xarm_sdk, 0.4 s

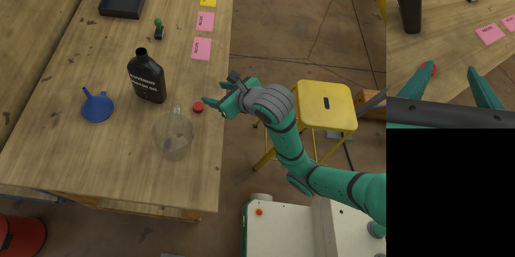R 422 -363 955, 46 -55 -70, -65 -75 16, 70. Camera 457 83 1577, 3 -44 -90, -99 -12 3
arm.set_servo_cartesian([421.5, -363.2, 954.6, 167.0, -44.1, -31.8])
arm.set_gripper_position(466)

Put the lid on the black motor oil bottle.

arm.set_servo_cartesian([436.9, -355.9, 955.8, 170.4, -42.4, -16.2])
